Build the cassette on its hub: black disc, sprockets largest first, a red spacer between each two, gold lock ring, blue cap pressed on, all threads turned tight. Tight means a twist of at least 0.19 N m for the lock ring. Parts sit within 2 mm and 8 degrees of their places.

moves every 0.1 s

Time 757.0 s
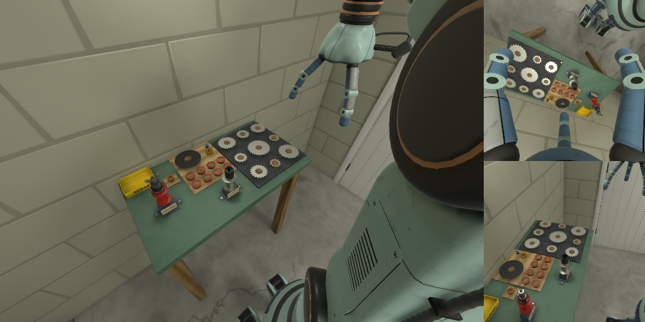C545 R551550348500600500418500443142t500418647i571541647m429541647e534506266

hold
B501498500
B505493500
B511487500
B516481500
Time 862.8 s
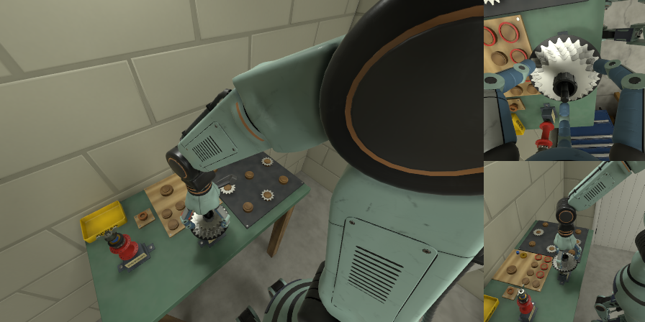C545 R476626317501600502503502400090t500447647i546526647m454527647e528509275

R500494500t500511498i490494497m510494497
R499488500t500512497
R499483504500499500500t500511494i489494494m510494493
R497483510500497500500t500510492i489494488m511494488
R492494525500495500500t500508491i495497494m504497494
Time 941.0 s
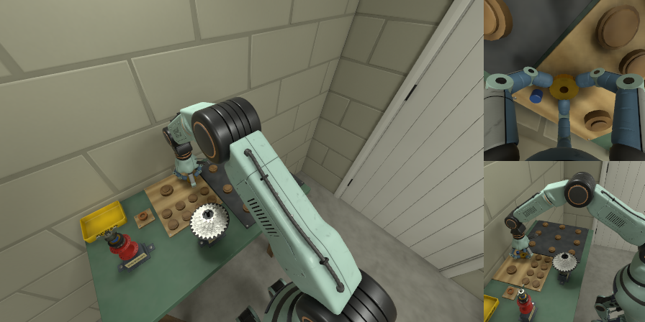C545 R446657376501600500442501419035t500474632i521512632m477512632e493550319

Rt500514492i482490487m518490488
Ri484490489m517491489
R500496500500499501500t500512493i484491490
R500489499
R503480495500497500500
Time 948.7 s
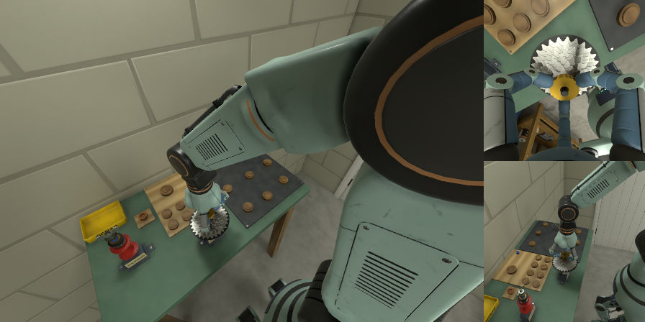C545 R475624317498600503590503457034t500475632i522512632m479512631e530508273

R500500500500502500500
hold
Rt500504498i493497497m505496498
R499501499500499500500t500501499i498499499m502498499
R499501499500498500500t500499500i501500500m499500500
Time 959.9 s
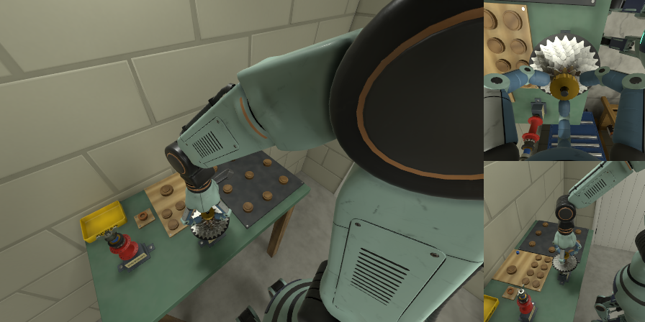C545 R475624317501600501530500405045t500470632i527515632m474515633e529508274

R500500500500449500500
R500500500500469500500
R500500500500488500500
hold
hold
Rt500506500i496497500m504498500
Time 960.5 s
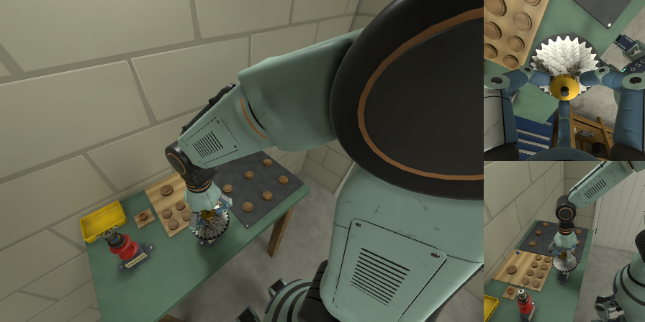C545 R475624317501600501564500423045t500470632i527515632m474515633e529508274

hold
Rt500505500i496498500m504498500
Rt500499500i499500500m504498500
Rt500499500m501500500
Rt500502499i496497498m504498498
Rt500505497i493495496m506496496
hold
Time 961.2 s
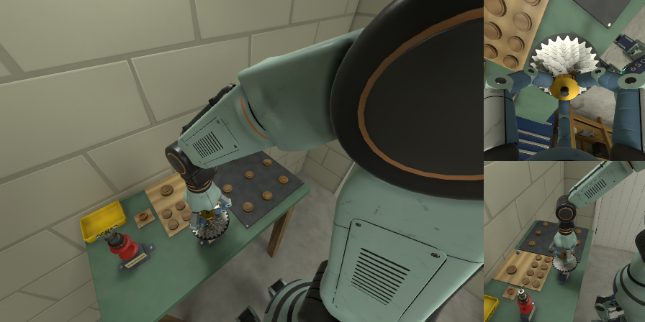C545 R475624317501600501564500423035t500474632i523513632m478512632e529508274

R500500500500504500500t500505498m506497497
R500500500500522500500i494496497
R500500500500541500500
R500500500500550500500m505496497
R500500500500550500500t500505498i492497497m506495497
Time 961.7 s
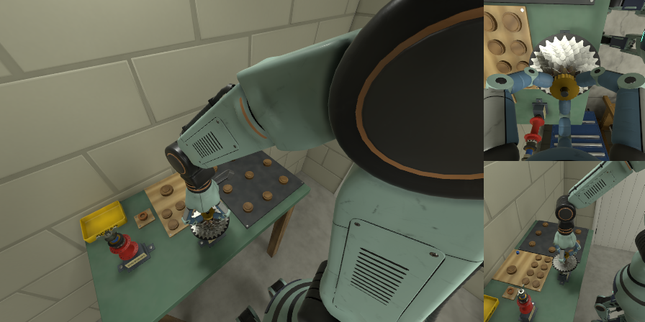C545 R475624317501600500508500400035t500475632i523512632m479513632e529508274

R500500499500551500500t500506497i491496496m507494496
R500500499500552500500
R500499500500551500500i491496496
R500499500500551500500t500507497
R500500499500551500500
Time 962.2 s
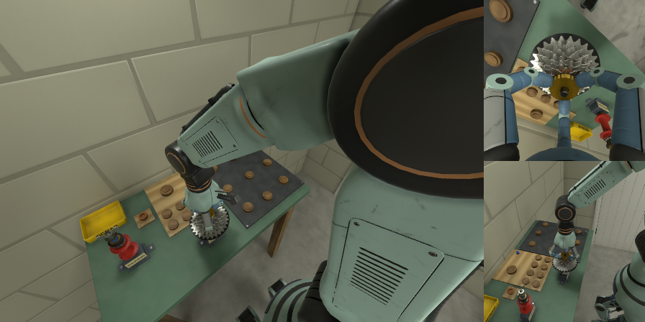C545 R475624317501600500422501437034t500475632i522512632m479512632e529508274

R500500499500552500500
R500500499500552500500
R500499499500551500500
R500499499500551500500
R500500500500552500500
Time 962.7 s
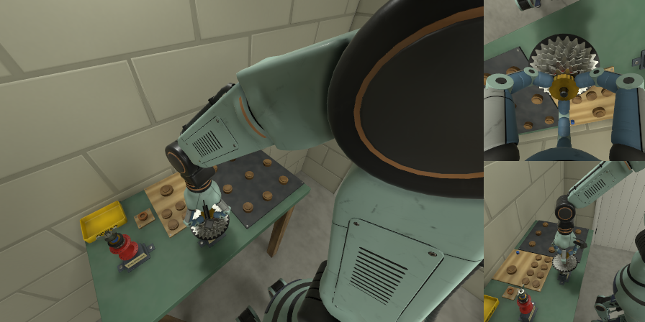C545 R475624316501600500405501530034t500475632i522512632m478512632e529508274

R500500500501552500500
R500499499501551500500
R500499499500551501500
R500500499500552501500m509494495
R500500500500551500500
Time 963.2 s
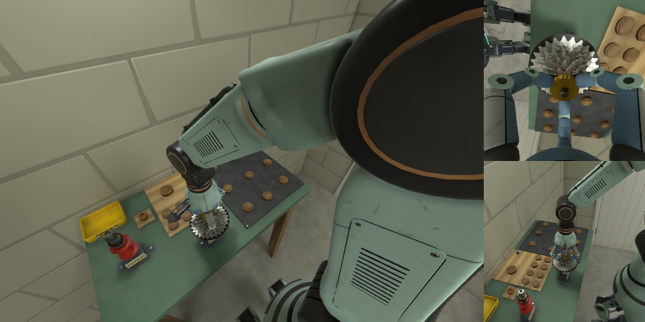C545 R476624316500600500471500596034t500475632i522512632m478513632e529508274

R499499500500551500500
R499499499500551500500
R500500499501551500500
R500500500501552500500
R500499500500551500500
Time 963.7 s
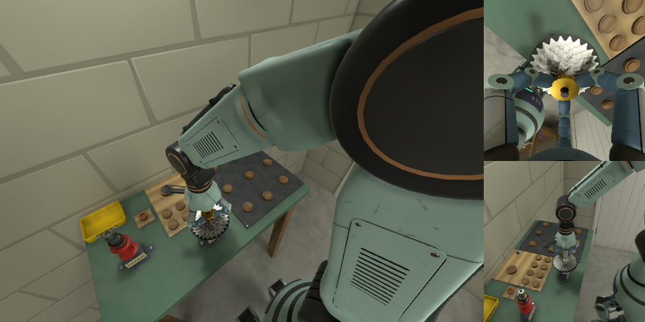C545 R476624317500600500563499578034t500475632i522512632m478513632e529508274

R500499500500551500500m508492495
R499500499501552500500
R499499499501551500500
R500499500500552501500
R500500500500551501500
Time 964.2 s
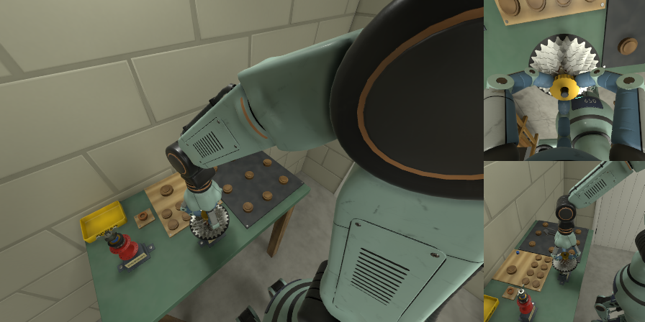C545 R476624317500600500600500491034t500475632i522512632m478512632e529508274

R500499499500548500500
R500499499500530500500
R499500500500511500500
hold
hold
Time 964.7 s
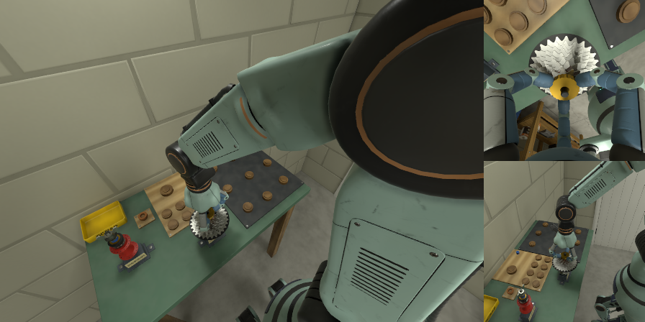C545 R475624317500600500590500456034t500475632i522512632m478512632e529508274

R500499500500499500500t500504498i493497497m506495497
R500499500500497500500t500501499i497499499m502498499
R500500499500496500500t500499500i501500500m499500500
R499500500500492500500t500497500i503501500m498502500
R499500500500474499500t500496500i504502500m496502500
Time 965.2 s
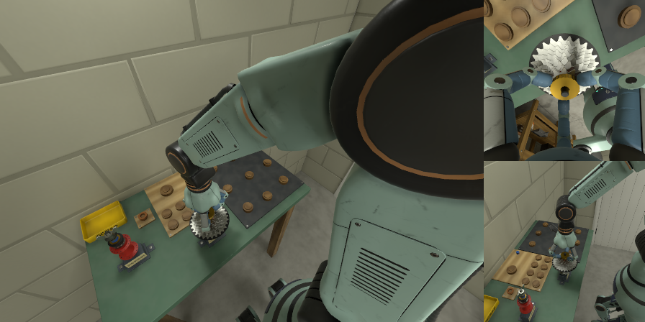C545 R475624317500600500595500468039t500473633i525513633m476513633e529508274

R500500500500455500500
R500500500500447500500
R501500500500446500500m499501500
R500500500500446500500i500501500
R500500500500445500500m500501500
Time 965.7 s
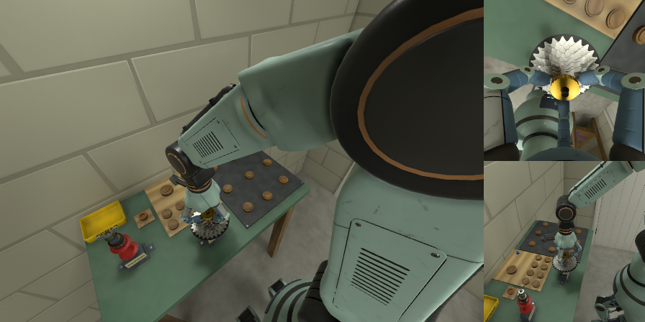C545 R475624317500600501578499563044t500470633i527515633m474514633e529508274

R500500500500446500500
R500500500500446500500
R500500500500445500500
R500500500500447500500
R500500500499446500500
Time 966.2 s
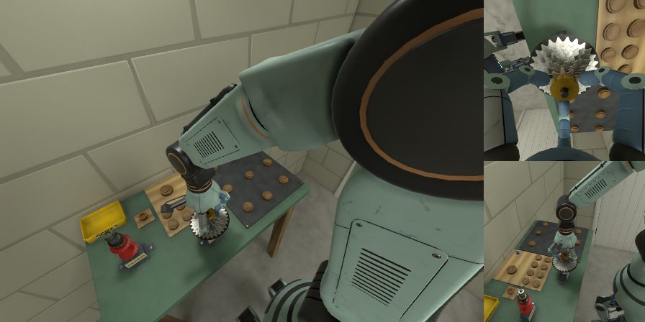C545 R475624316500600500487500599044t500470633i527515633m474515633e529508274

R500500500499445499500
R500500500500445499500
R500500500500445500500
R500500500500447500500
R500500500500446500500
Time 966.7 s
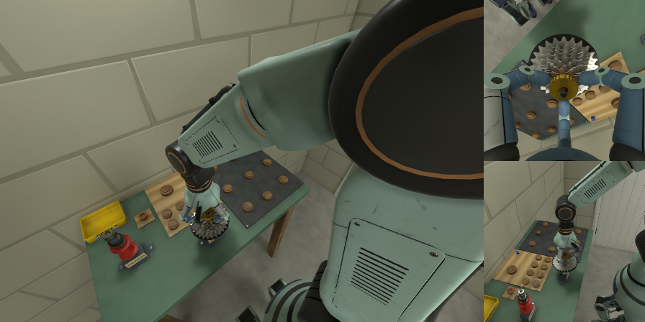C545 R475624316500600500408500539044t500470633i527515633m474515633e529508274

R500500500500446500500
R500500500500445500500
R500500500500445500500
R500500500500446499500
R500500500500446499500
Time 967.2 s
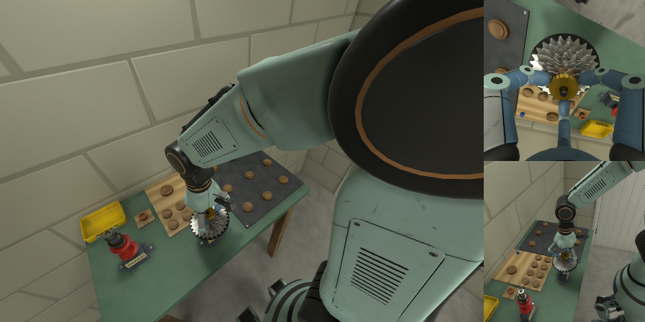C545 R475624317501600500420501440044t500470633i527515633m474515633e529508274

R500500500500445500500
R500500500500446500500
R500500500500446500500
R500500500500446500500
R500500500500446499500
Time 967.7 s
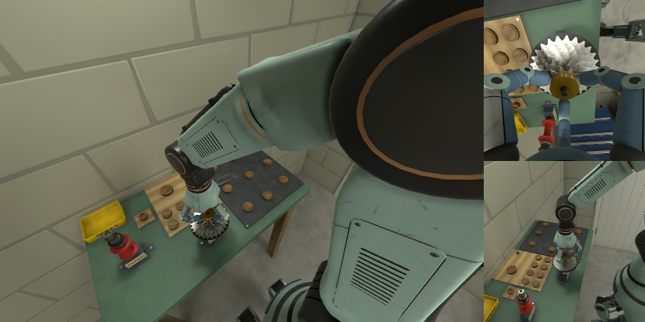C545 R475624317501600501510500401044t500470633i527515633m474515633e529508274

R500500500500446499500
R500500500500449500500
R500500500500469500500
R500500500500490500500
R500500500
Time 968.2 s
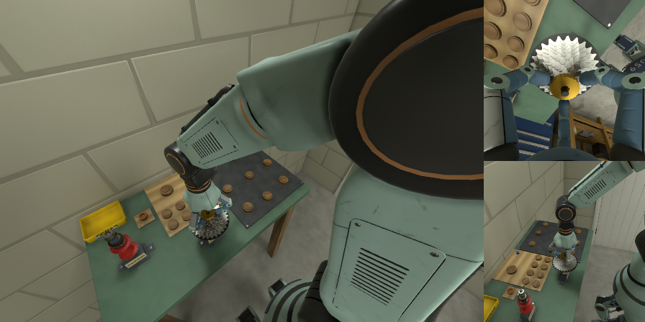C545 R475624317501600501564500423044t500470633i527515633m474515633e529508274

hold
Rt500506500i495497500m505498500
hold
Rt500505500i495497500m505497500
Rt500499500i499500500m505497500
Rt500501499i497498498m503498498
Rt500504498i493496496m506497496
R500500500500503500500t500505497i492495495m506497495
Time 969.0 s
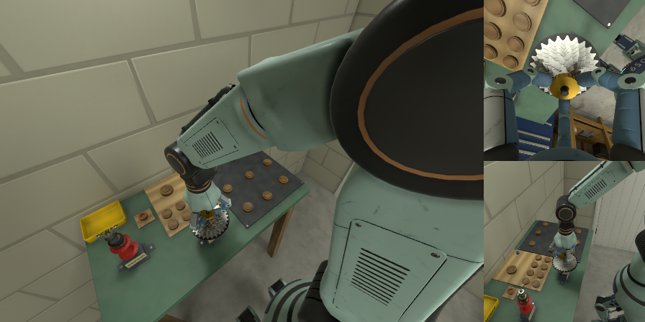C545 R475624316501600501564500423036t500474633i523513633m479512633e529508274

R500500500500521500500i493496496m506497496
R500500500500541500500
R500499500500550500500m505496497
R500499500500551500500i493497497
R500500500500551500500t500505498i492497496m506495496
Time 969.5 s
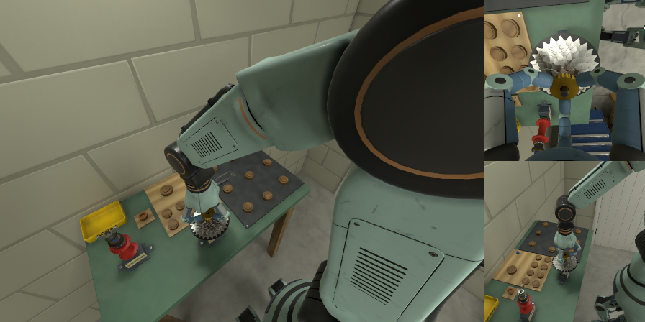C545 R475624316501600500499500400035t500474632i523512632m479513632e529508274

R500499500500551500500t500506498i491496496m507494496
R500499500500552500500t500506497i490496495
R500499500500551501500
R500499499501551500500
R500499499500551500500
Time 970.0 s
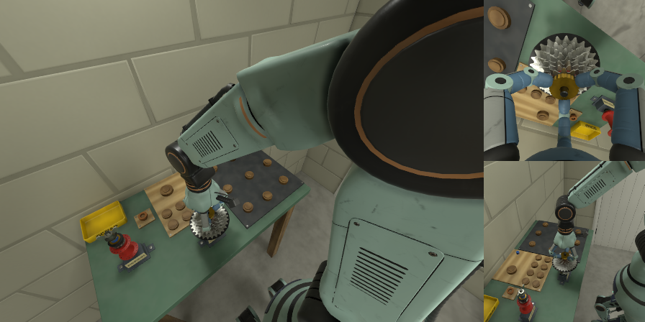C545 R475624316501600500416501445034t500474632i522512632m479512632e529508274

R500499500500551500500
R500499500500551500500
R500499499500551500500
R500499499500552500500i492496496m509495495
R500499499500552500500
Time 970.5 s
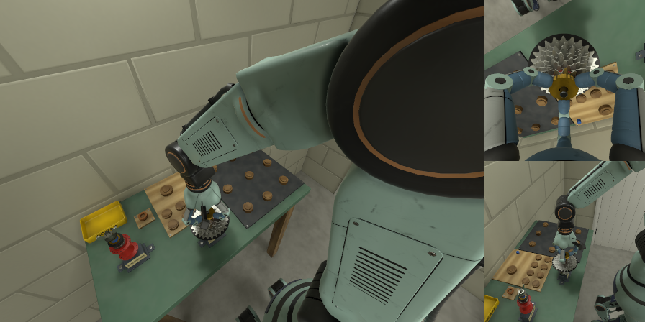C545 R475624316501600500408501538034t500474632i521512632m478512633e529508274

R500499499501552500500
R500499499501551500500
R500499499500550501500
R500499499500551501500
R500499499500552500500
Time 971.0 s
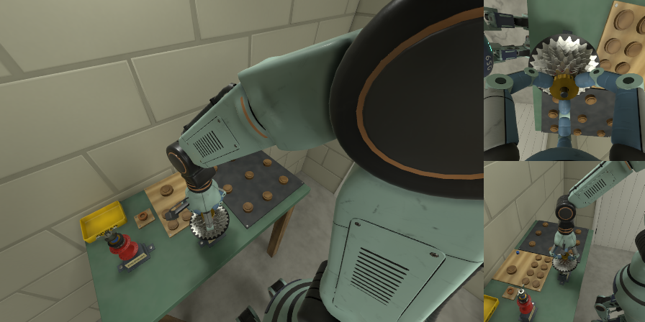C545 R476624316500600500480500598034t500475632i522512632m479513633e529508274

R500499499500552500500m508493495
R499499499501552500500
R499499499501552500500
R500499499500552500500
R500499499500551500500
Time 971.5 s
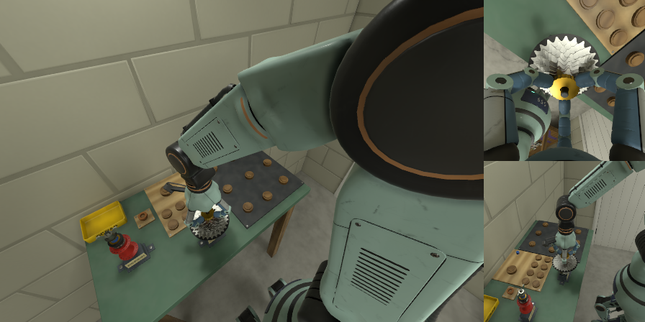C545 R476624316500600500570500571034t500475632i522512633m479513633e529508274

R499499499501551500500
R499499499501552500500
R499499499500551500500
R499499500500551500500
R499499500501549500500
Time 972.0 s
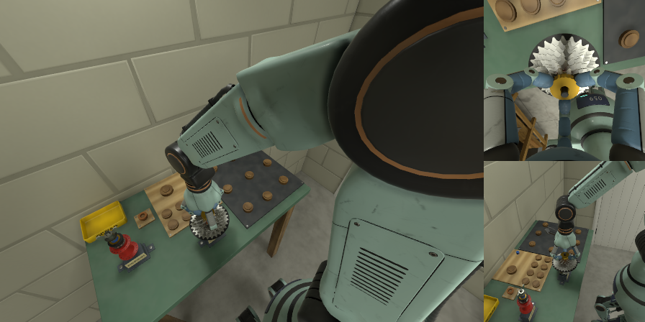C545 R476624316501600500598499481034t500475632i522512633m479513633e529508274

R500499499501530500500t500505498i491496495m508492494
hold
R499499500
hold
Rt500504498i493497496m506495496
R499499500500499500500t500501499i497499499m502498499
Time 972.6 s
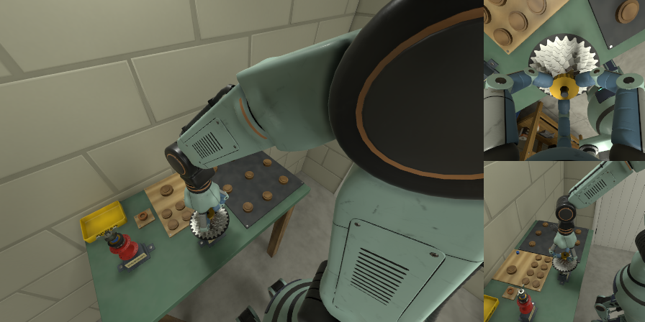C545 R476624316501600501590499456034t500475632i522512633m479512632e529508274

R499499500500498500500t500499500i501500500m499500500
R499499500500496500500t500497500i503501500m497502500
R500500500500491500500t500495500i504502500m496502500
R500500500500475500500t500496500
R500500500500459500500t500498500
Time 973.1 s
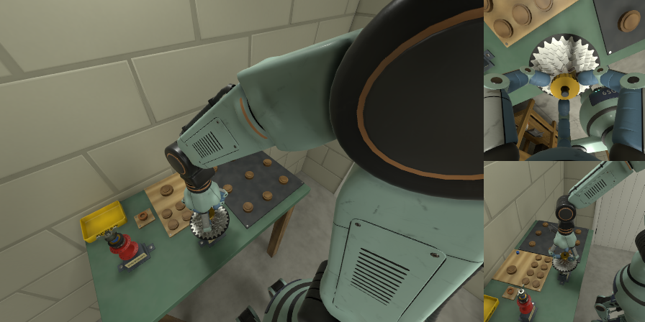C545 R475624317501600501597499475043t500470632i527514633m475514633e529508274

R500500500500451500500m499501500
R500500500500450500500i500501499
R500500500500449500500
R500500500500450500500
R500500500499449500500
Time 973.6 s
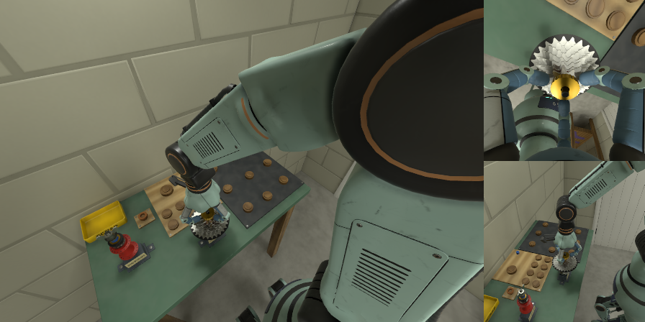C545 R475624316500600501577499564045t500469632i527515632m474515633e529508274

R500500500499449500500
R500500500500450500500
R500500500500450500500
R500500500500449500500
R500500500500449500500
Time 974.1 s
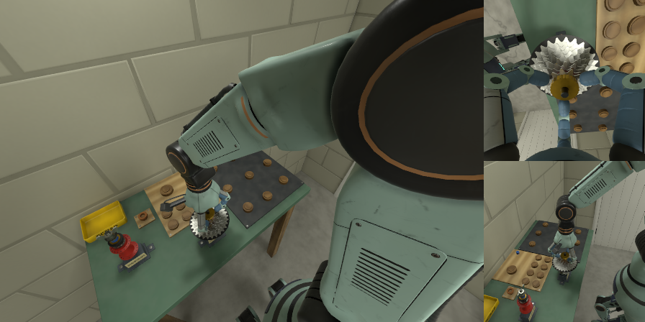C545 R475624316500600500491500600045t500469632i527515632m474515633e529508274

R500500500500449499500
R500500500500450499500
R500500500500450500500
R500500500500450500500
R500500500500450500500
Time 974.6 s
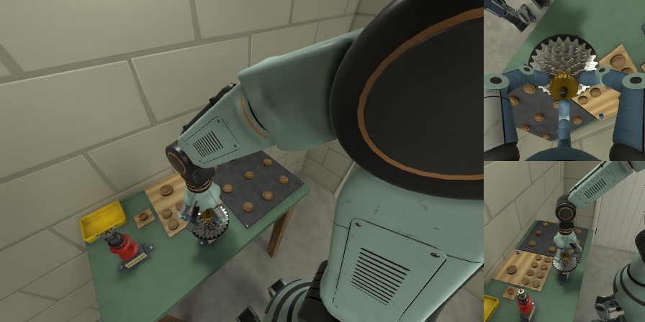C545 R475624316500600500413500550045t500469632i527515632m474515633e529508274

R500500500500449500500
R500500500500449500500
R500500500500450499500
R500500500500449499500
R500500500499450500500
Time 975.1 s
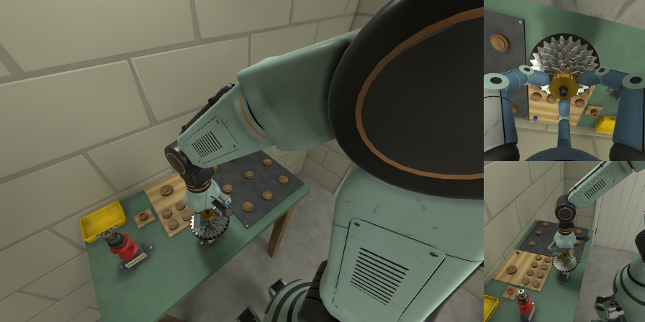C545 R475624316501600500410501457045t500469632i527515632m474515633e529508274

R500500500499450500500
R500500500500454500500
R500500500500471500500
R500500500500489500500
hold
